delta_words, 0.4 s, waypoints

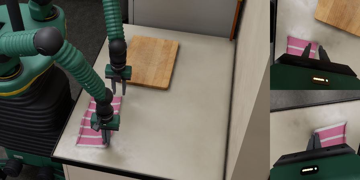R -111 1332 1030, 0 100 0, -99 0 12, 2. L -66 1302 1286, 0 100 0, 99 0 -12, 32. Base. Camera 2070, 0 71 71, 100 0 0

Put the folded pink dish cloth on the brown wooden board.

R right 0 open 1 L right 3 down 34 near 15 B500500500
